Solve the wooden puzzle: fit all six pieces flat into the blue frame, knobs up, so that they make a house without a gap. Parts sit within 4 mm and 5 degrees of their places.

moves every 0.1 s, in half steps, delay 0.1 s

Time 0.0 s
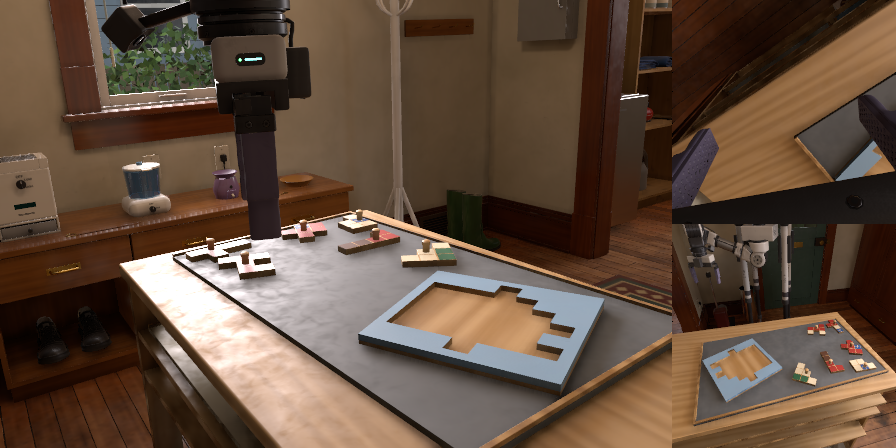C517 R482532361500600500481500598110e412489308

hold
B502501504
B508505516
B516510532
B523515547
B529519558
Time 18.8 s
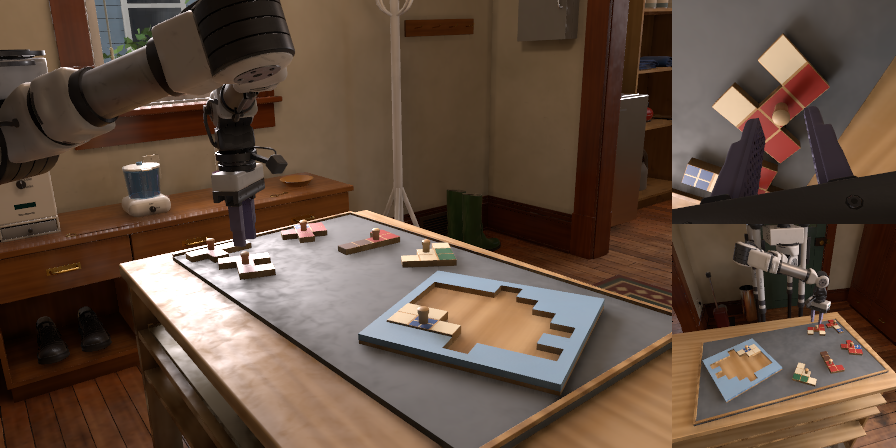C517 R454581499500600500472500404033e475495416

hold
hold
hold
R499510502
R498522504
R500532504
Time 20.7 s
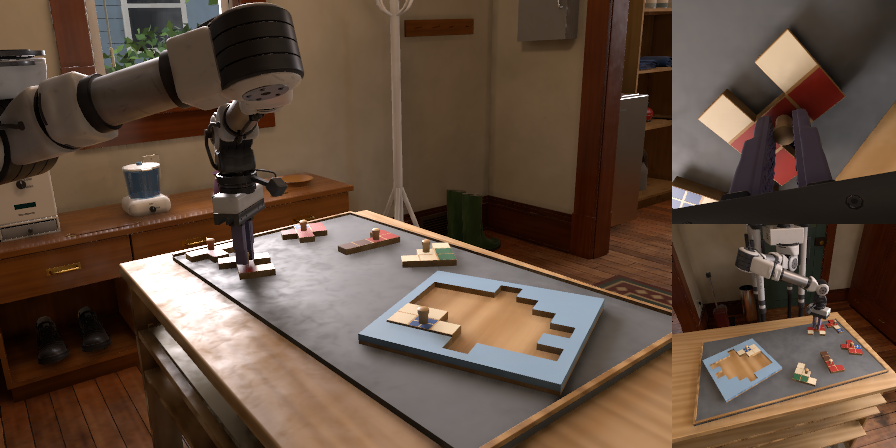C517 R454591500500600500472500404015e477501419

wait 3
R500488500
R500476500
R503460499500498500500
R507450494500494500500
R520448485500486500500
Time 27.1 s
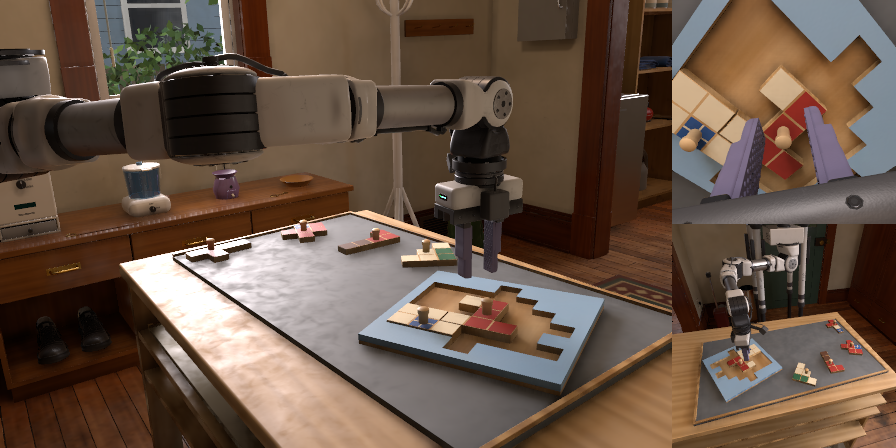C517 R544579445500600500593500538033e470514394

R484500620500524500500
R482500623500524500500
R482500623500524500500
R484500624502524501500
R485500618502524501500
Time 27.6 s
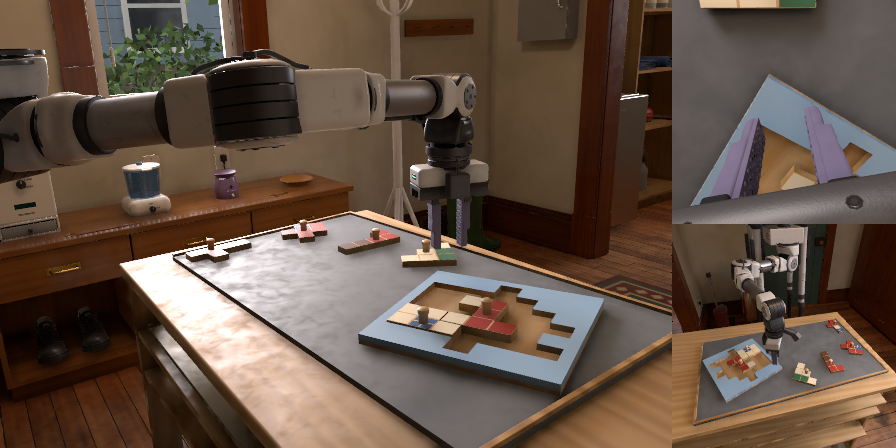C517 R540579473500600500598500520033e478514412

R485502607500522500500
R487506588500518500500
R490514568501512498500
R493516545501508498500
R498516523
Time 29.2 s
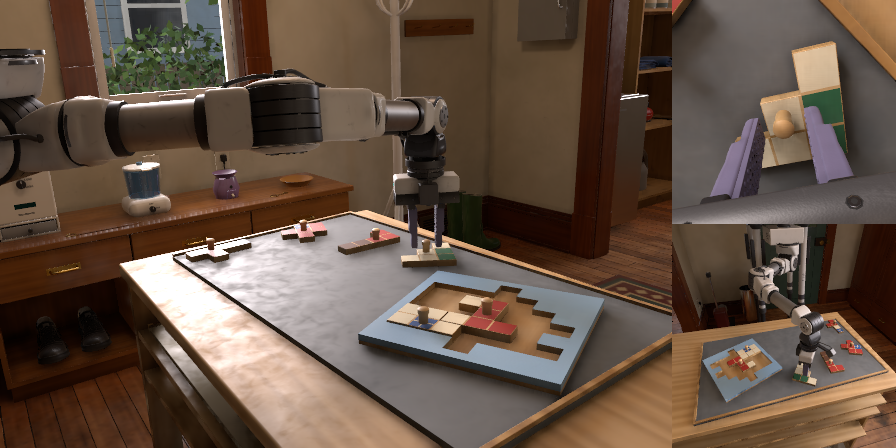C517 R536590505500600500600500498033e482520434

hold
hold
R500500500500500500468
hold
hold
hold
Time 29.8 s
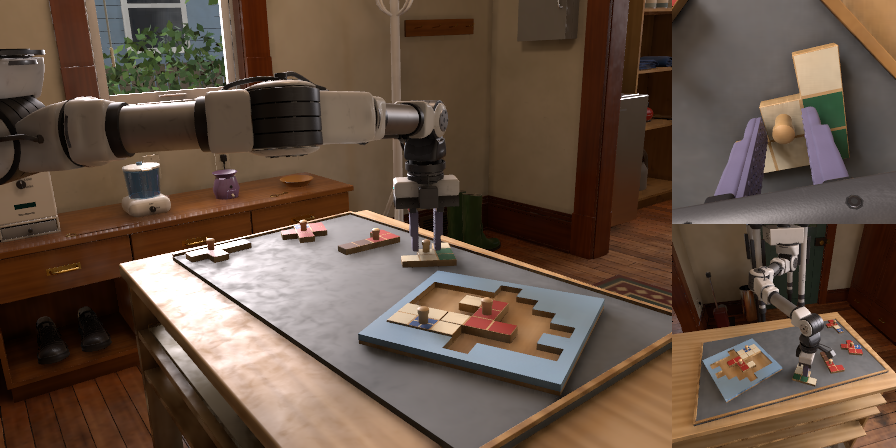C517 R536591505500600500600500498022e482520434

hold
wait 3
R500490500
R500476500
R501458498500502500500
R500448496500506500500
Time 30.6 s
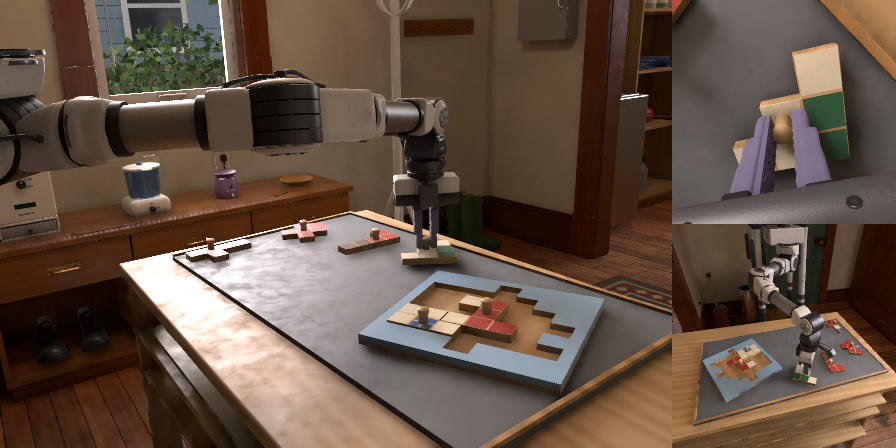C517 R536589505500600500600500498015e482519433

R499446488500514500500
R499452478500524500500
R500468465500538500500
R501484452500552500500e495496458
R500496445501562503500e491500450
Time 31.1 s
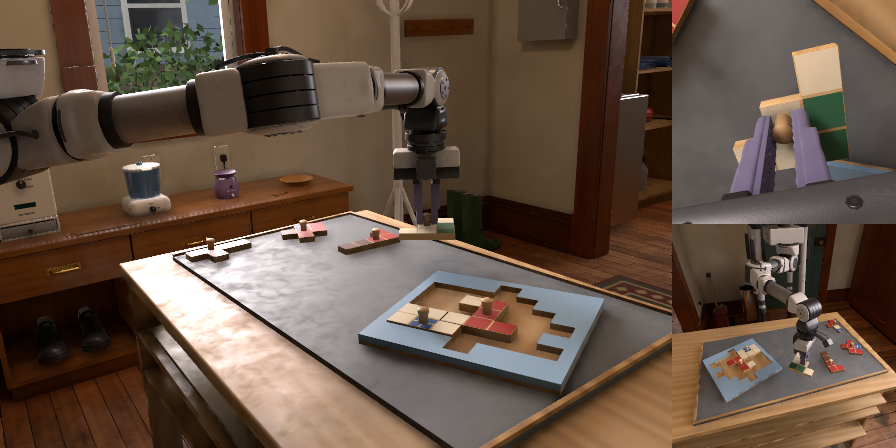C517 R536577500501600500598499481015e481512429

R501500439501568503500
R502500435500570500500
R501500435500570500500
R502500435500570500500
R502500437499570502500
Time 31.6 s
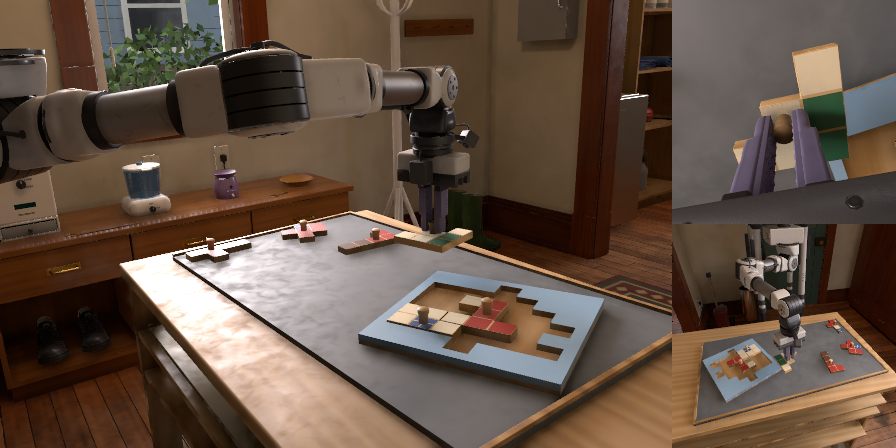C517 R536576485500600500570500428015e478511415

R502500437499570502500
R502500435500570500500
R501500435500570500500
R500500436500572500500
R502500437500570500500
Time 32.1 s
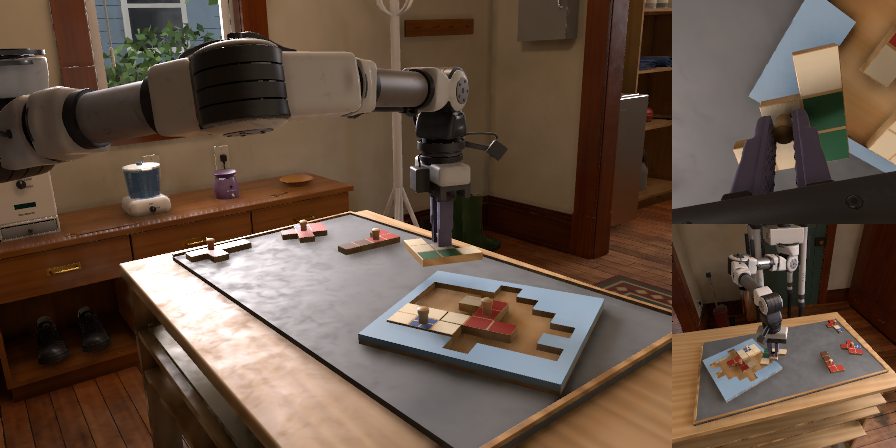C517 R537576468500600500514500401015e474509404

R501498439499568502500
R500498445499562502500
R501500452500552500500
R500508465500538500500
R500514476500526500500
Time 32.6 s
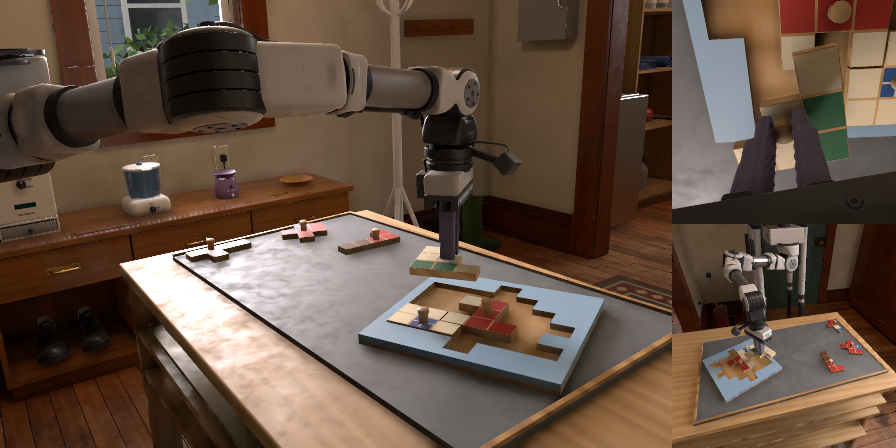C517 R537576453500600500457500410015e469506395

R500526489500514500500
R500534496
R500532500
R500524500
R500512500
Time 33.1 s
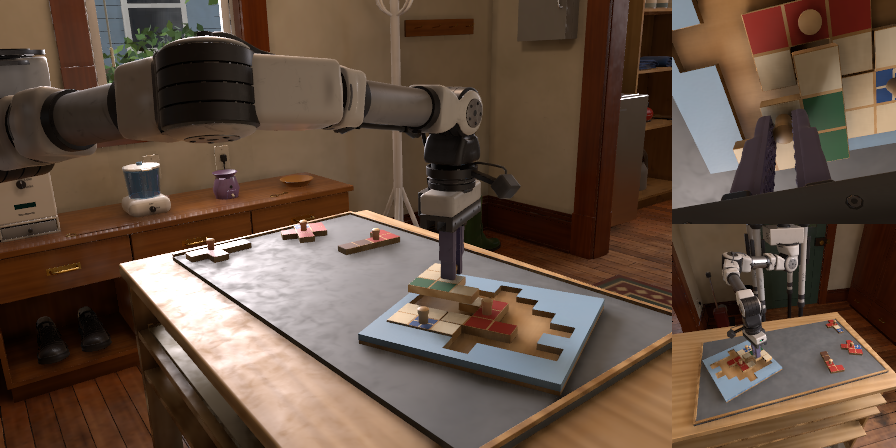C517 R537583450500600500446500416015e469509393

R500504500
hold
R500500500
hold
R500504500500502500500
R500506500
R500510500500502500500
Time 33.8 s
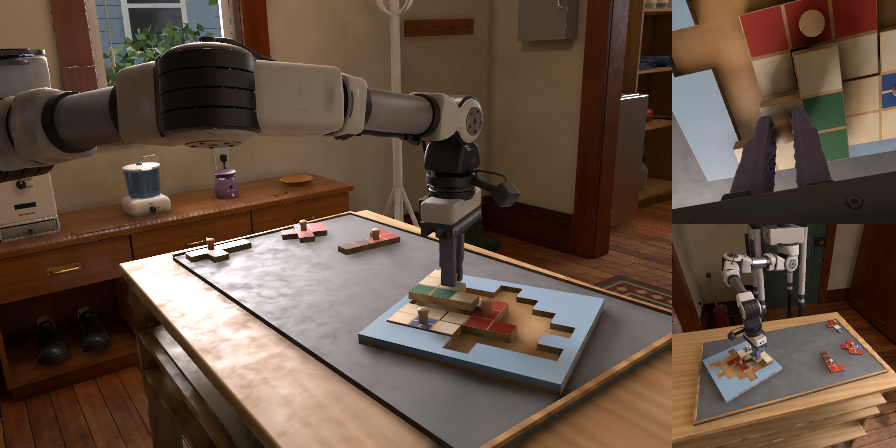C517 R537585450500600500446500416015e469510393

R500512500
R500514500
R500514500
R500514500
R500512500
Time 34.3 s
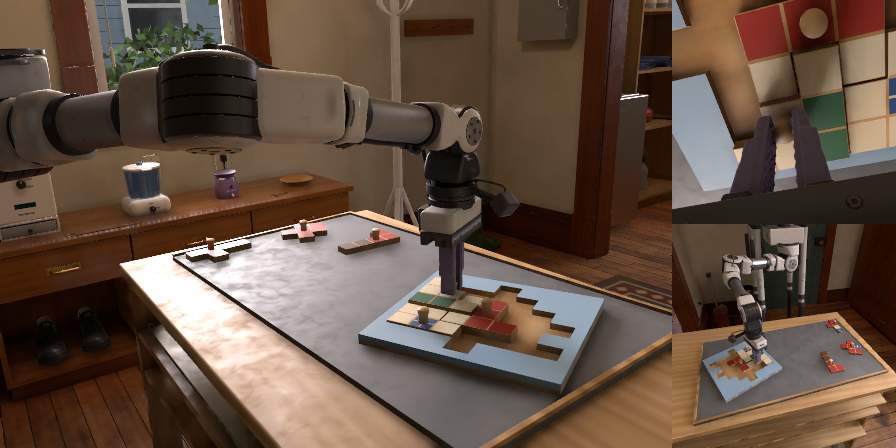C517 R537588450500600500445500416015e469512393

hold
hold
R498502499500500500518
hold
hold
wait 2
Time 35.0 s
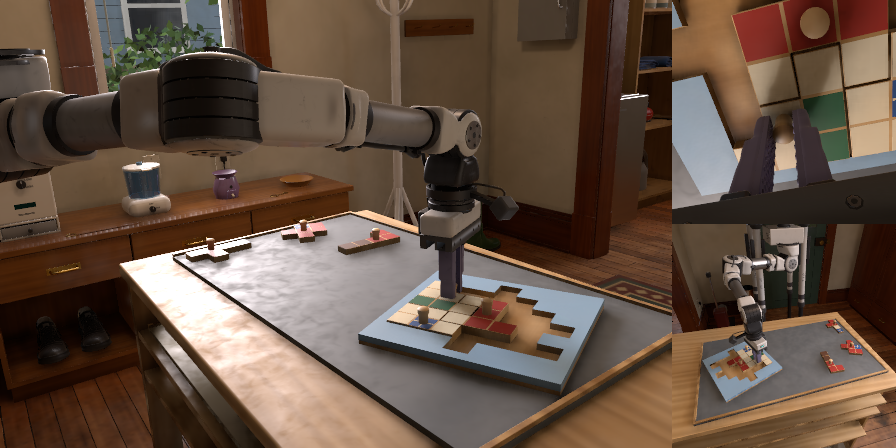C517 R537589450500600500445500416023e469512393

hold
R502498501
R500490500
R500478500
R499464502
R499456508
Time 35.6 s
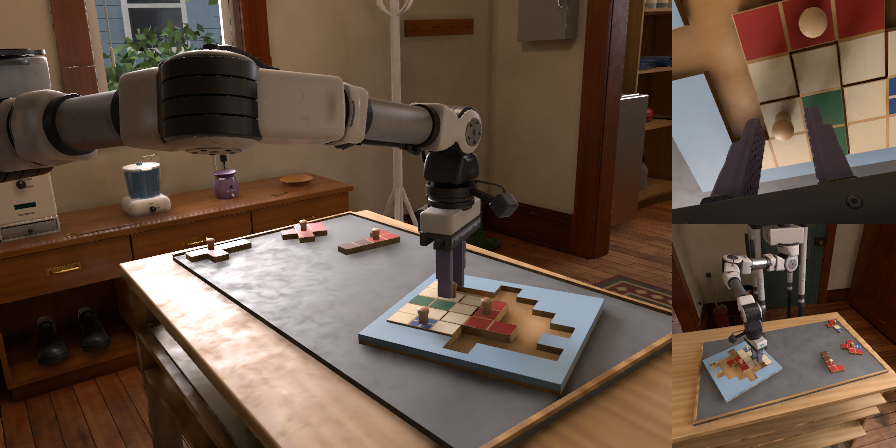C517 R537587450500600500445500416033e469511393

R492460527500502500500
R485470548500504500500
R477484575500506500500
R472494597500506500500
R468498617500508500500e530502561
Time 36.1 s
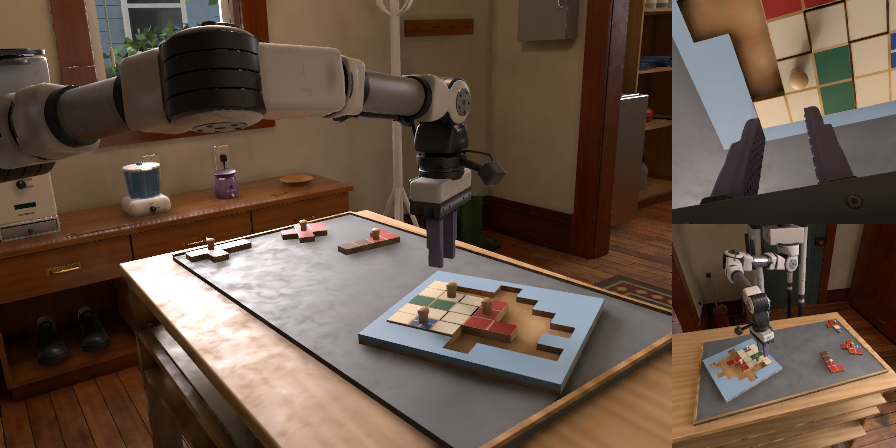C517 R534579459500600500443500418033e470506397

R465500629500510500500
R462500634500510500500
R462500634500510500500
R460500633502510501500
R461500632502510501500
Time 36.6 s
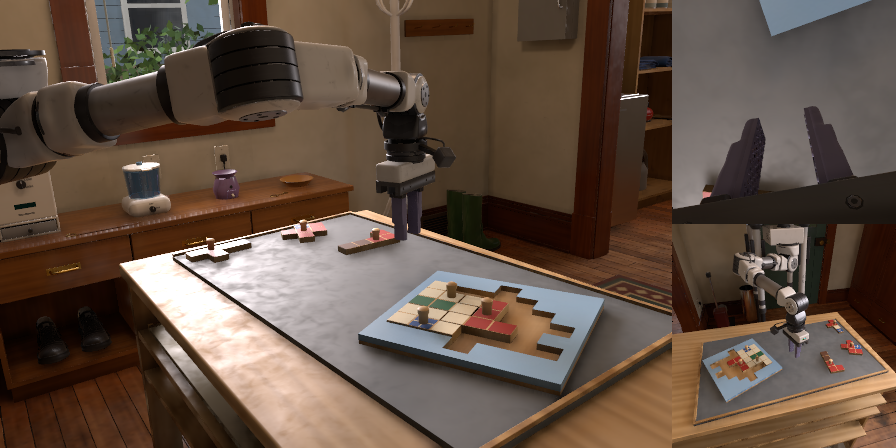C517 R525579492500600499436500423033e478506417

R465502622500510500500
R468504611500508500500
R475510585500506500500
R482516560502504501500
R489516535
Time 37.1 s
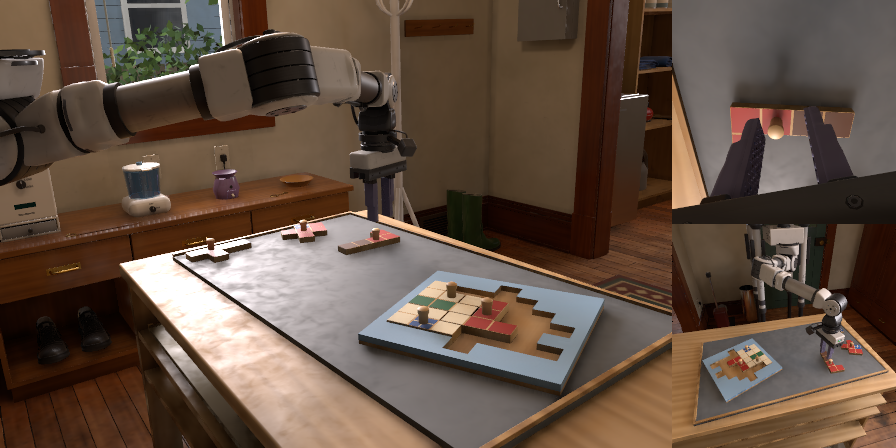C517 R516580522500600499431499428033e481508440

R495514515501502498500
R499508506
hold
hold
hold
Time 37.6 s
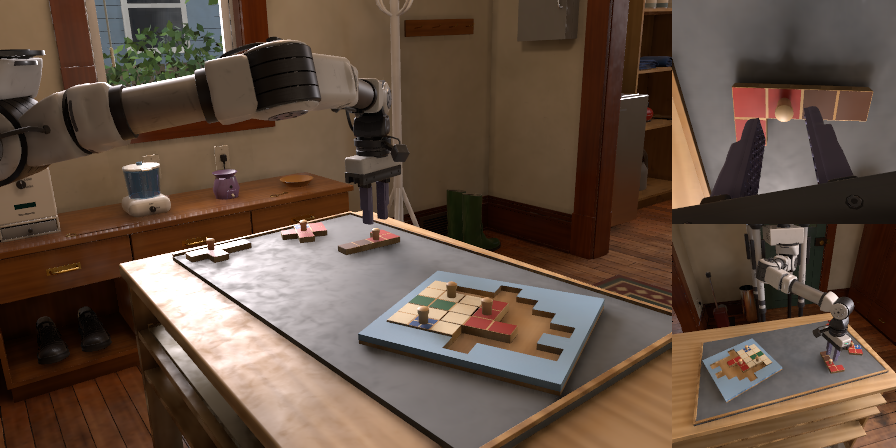C517 R515583527500600500429500429033e481509445

R501510498
R501522498
R500532500
R500536500
R498530499
R500518500
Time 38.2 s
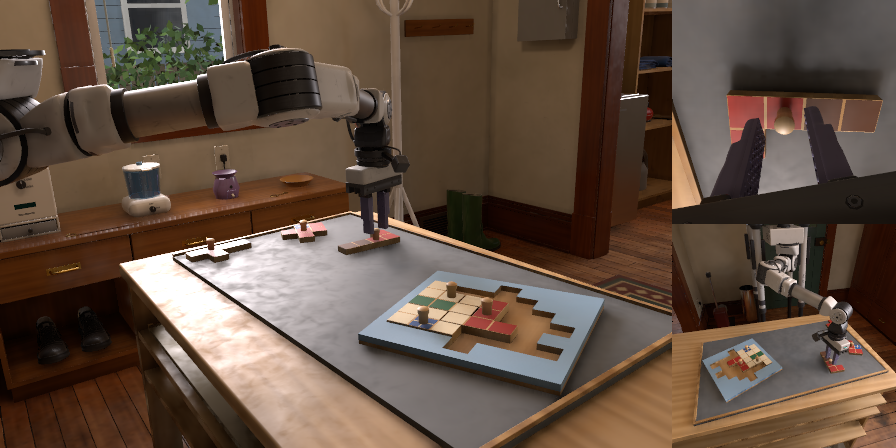C517 R515588526500600500429500429033e481512445

R500508500
hold
hold
R500500500500500500468
hold
hold
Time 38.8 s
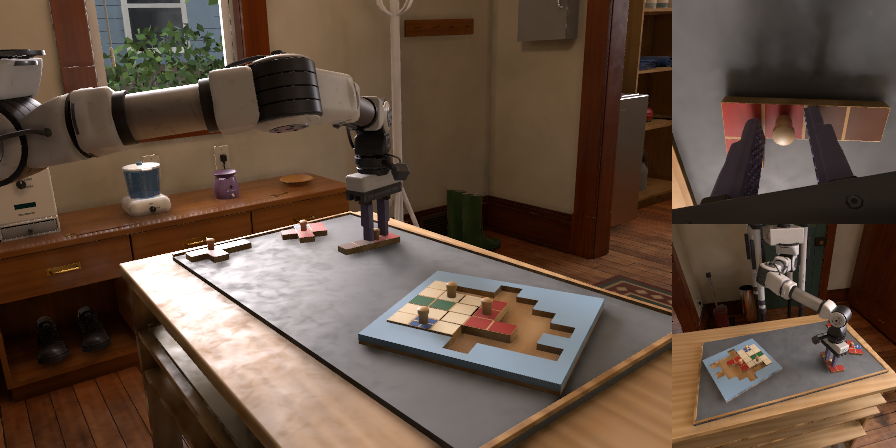C517 R515591526501600500429500429033e481513445

hold
hold
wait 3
R500488500
R501476498
R502458496500498500500
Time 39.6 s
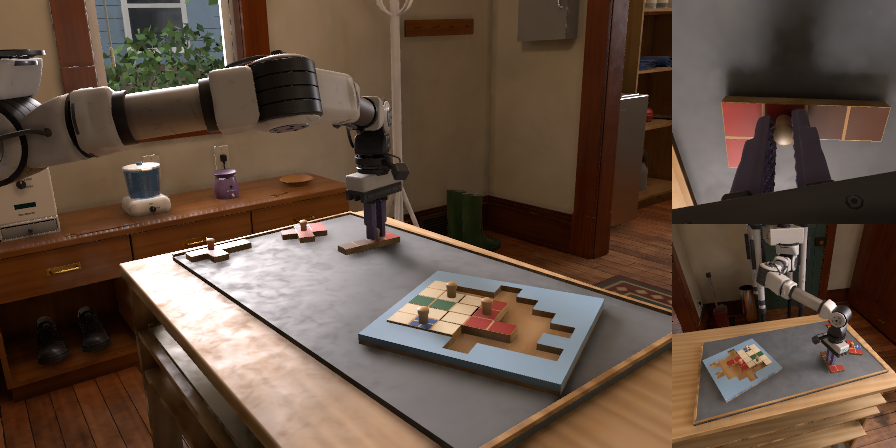C517 R515590526500600500429500429014e481513445

R501448492500496500500
R506446476500488500500
R511454457499476502500
R518468429499462502500
R524484408500452500500
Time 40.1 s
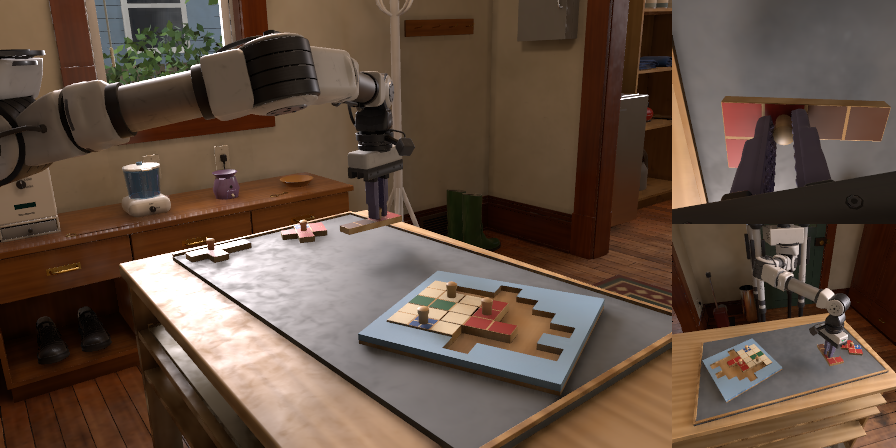C517 R516578522500600500436500423014e481507440

R531494387500442500500
R533498377500436500500
R534500373500432500500
R534502373500432500500
R534500373498432499500
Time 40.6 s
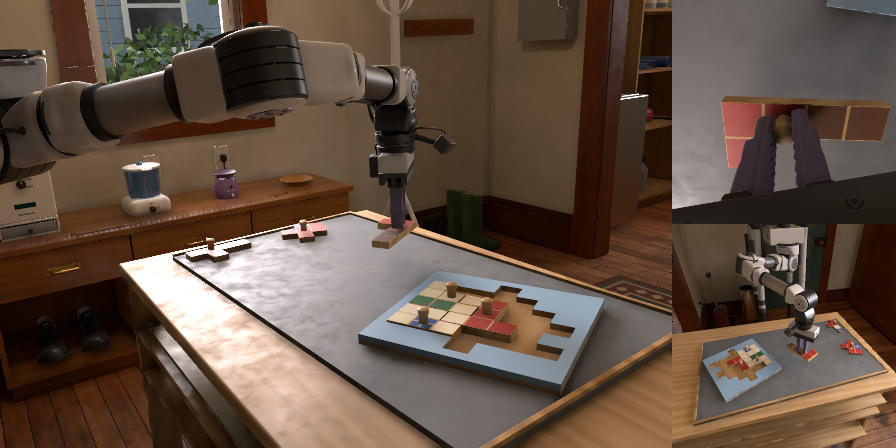C517 R523576496500600500477500403014e478506416

R533500372498432499500e470514419
R533500372497430501500
R533502372499432502500
R534500373500432500500
R533500372500432500500
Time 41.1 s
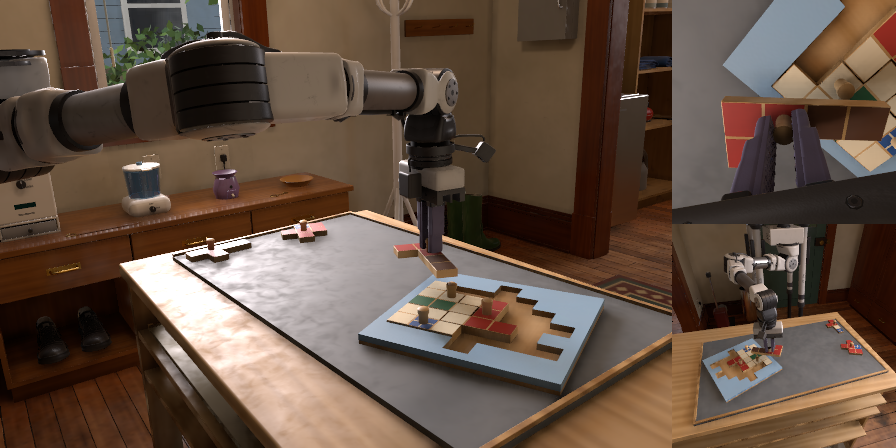C517 R532576460500600500544500410014e470509395

R532500374498432499500
R533500377498434499500
R530500389500440500500
R524500406500448500500
R517506431498462499500
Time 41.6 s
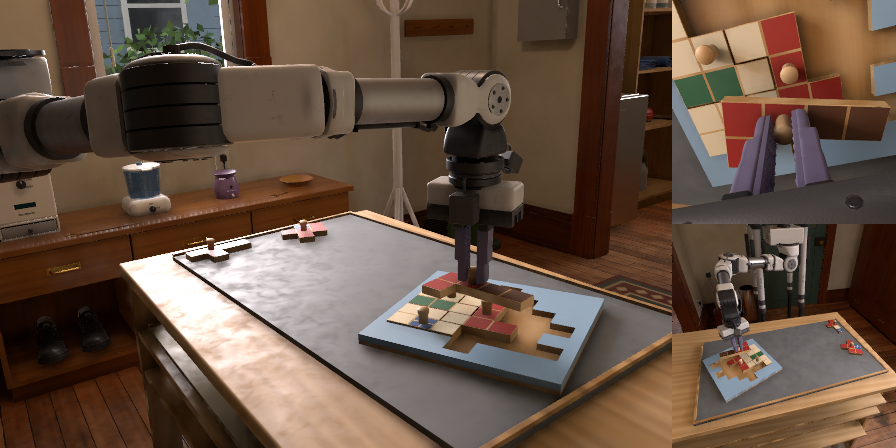C517 R541576428500600501586501449014e463512383

R512514453498474499500
R507526475500486500500
R504534491
R500532500
R499524502
